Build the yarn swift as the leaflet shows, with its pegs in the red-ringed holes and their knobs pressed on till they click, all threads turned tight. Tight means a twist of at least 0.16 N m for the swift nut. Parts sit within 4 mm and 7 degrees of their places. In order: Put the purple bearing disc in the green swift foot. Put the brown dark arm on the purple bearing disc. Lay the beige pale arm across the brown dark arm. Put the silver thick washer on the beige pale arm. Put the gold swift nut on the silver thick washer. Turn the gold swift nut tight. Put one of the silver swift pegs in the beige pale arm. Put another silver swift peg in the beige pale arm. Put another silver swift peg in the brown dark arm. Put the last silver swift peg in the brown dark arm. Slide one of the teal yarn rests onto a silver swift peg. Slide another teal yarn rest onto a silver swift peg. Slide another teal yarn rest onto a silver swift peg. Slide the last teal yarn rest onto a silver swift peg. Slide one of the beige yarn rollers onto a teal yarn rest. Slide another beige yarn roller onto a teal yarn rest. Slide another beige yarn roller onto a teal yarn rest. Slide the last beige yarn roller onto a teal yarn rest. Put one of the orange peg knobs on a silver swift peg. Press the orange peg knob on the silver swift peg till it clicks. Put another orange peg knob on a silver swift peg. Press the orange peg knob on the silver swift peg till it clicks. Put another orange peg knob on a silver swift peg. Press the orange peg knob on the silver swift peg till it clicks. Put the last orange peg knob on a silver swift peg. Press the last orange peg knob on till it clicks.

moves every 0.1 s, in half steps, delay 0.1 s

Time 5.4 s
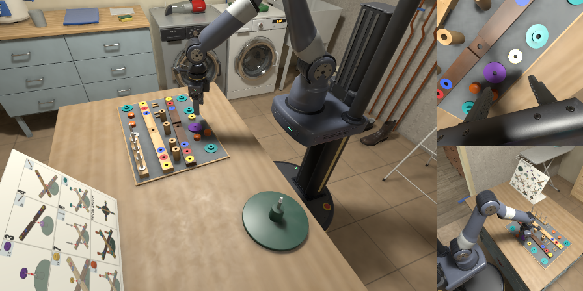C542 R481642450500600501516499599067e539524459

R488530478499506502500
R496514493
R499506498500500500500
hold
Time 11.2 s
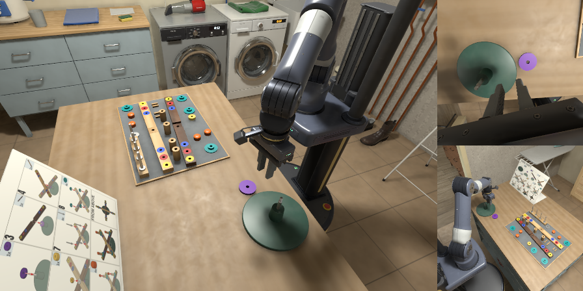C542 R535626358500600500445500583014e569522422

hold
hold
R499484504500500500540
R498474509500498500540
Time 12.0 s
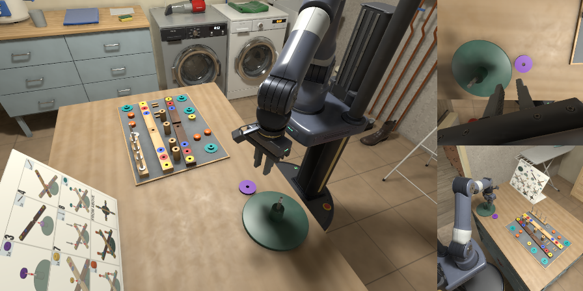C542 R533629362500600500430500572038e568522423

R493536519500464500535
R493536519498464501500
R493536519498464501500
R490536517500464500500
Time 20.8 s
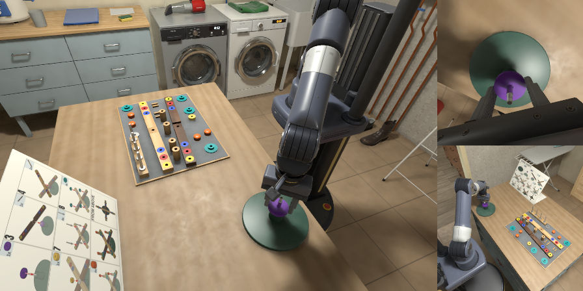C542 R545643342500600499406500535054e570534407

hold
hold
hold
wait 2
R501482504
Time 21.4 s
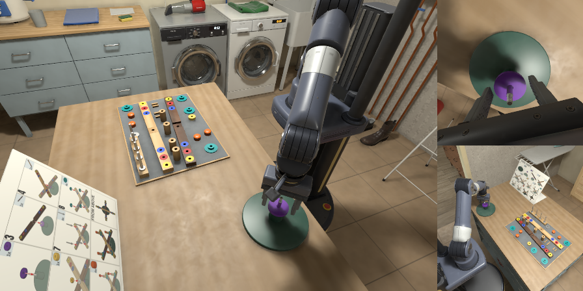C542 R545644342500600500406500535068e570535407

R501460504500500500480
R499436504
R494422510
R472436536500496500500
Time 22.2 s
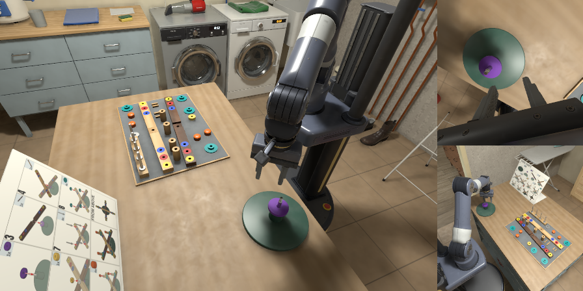C542 R534625356500600499404500528048e568522423

R436496585500484500500
R434498586500484500500
R434502586502484499500
R436502585501486502500
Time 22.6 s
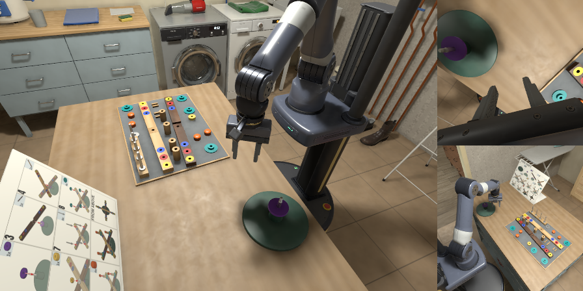C542 R519625375501600499401501515048e562520432

R434502586501484502500
R436504585500484500500
R434506586500484500500
R436508585501484502500
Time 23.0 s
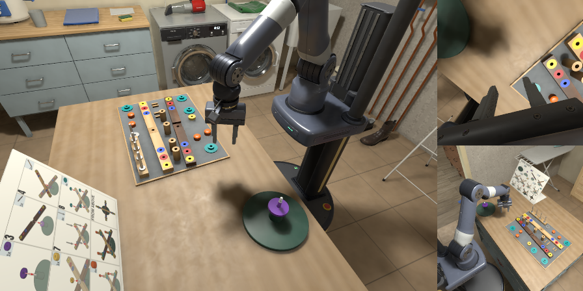C542 R504626393500600499400500503048e557519440

R436508585502484501500
R436510585502484499500
R435512583500484500500
R433512584501484502500
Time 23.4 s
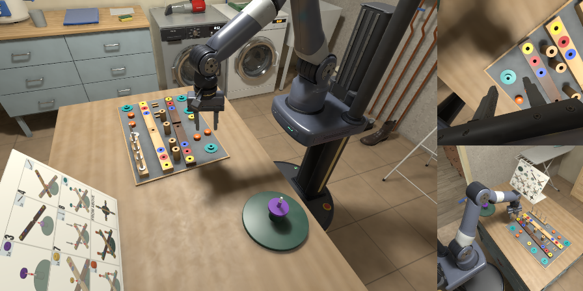C542 R489628412501600500400501491048e549521446

R437514583501486502500
R435518583501486502500
R436522585500484500500
R437526581500484500500
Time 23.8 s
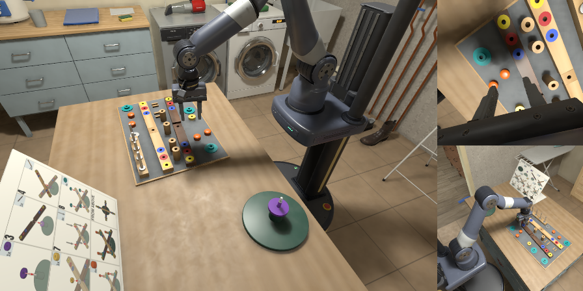C542 R474632430500600500402500479048e539526453

R440532578501484502500
R451544565501486502500
R463554549501488502500
R480552526
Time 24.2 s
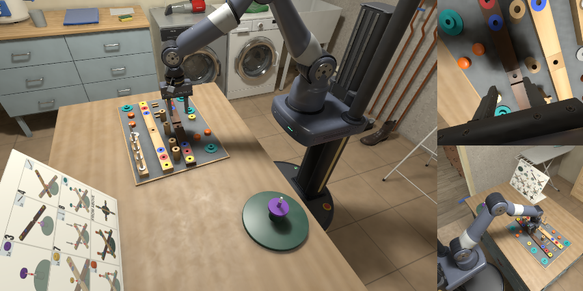C542 R462641445500600500405500468048e529534458

R494538508
R502520501
R504508501
hold
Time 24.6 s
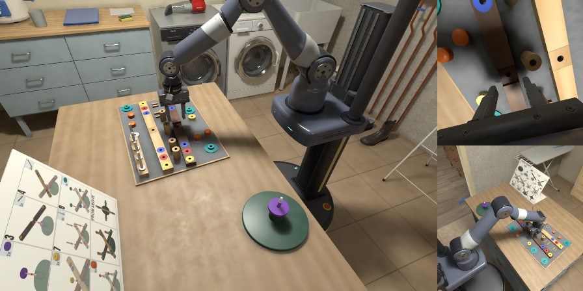C542 R461649447500600500406500467048e526537458

hold
R500498500
hold
R502506499
R502518499
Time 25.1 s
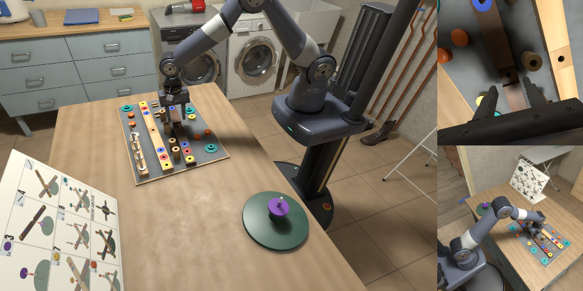C542 R460649447499600500406499467048e526537458

R501526498
R500528500500498500500
R502524499
R501514502
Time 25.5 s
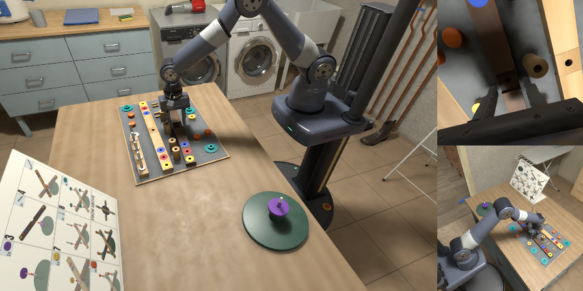C542 R460655447500600500406500466048e524540458

R502506501
hold
hold
R502498499500500500460
R502498499500500500460
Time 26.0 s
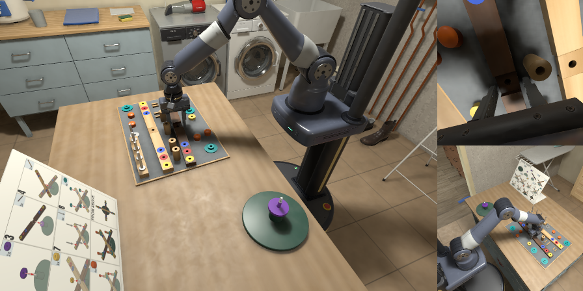C542 R460656447499600500406500466048e523541458

R502498501500500500460
R501498502500500500464
hold
hold
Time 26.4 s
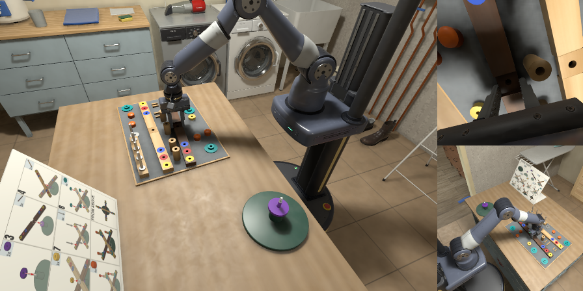C542 R460656447500600500406500466036e523541458

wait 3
R502484501
R505466497
R518448481
R531440463
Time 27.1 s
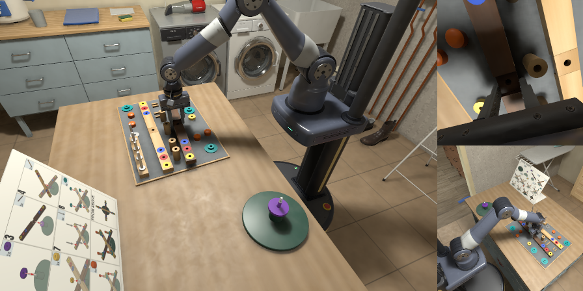C542 R462650445499600500406500466036e527537457

R547444444
R558454431500498500500
R563462425
R562466423
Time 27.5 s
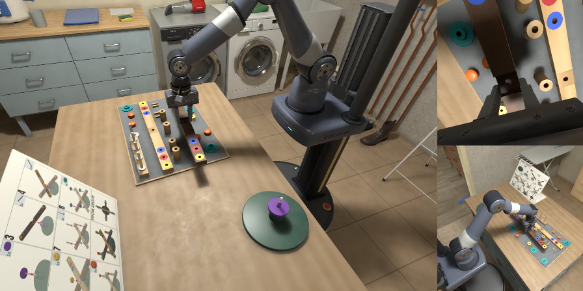C542 R473640431499600501406499465036e537528451

R564470423498498499500
R564474423498496499500
R566474422
R566476420500498500500
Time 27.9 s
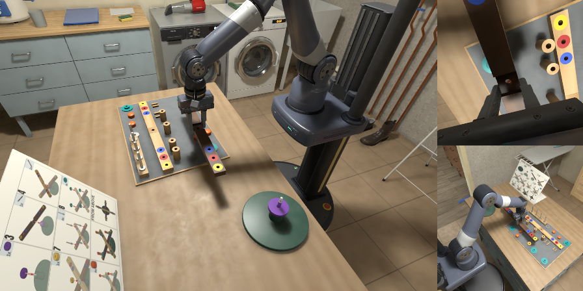C542 R489633411499600500407499464036e547522445

R566478420500498500500
R566480422
R566480422499498498500
R564482423
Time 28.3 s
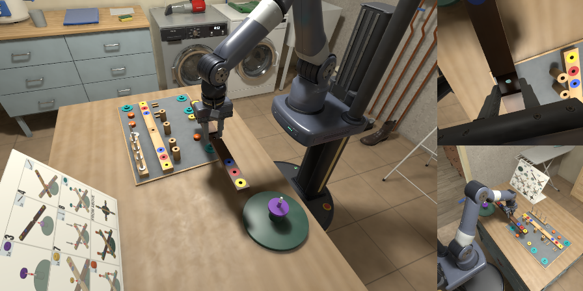C542 R502630396500600500407500463036e555520438

R564484421498498501500
R566484420498498501500
R566486420
R564488423499498498500
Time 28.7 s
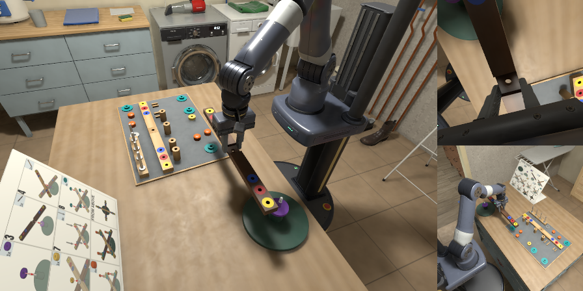C542 R519627376499600500408500462036e562520432

R564488423499496498500
R566488420
R566492420498498501500
R564496423498498501500
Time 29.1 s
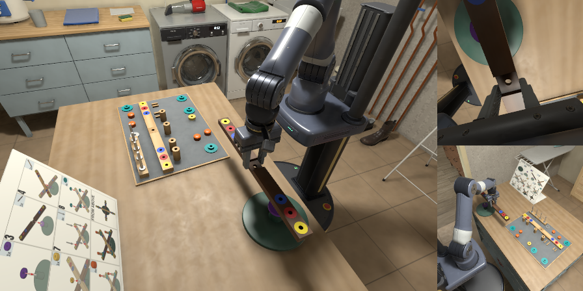C542 R531625360500600500408500460036e568522423

R561500426
R553504436
R540510454
R524514473500498500500
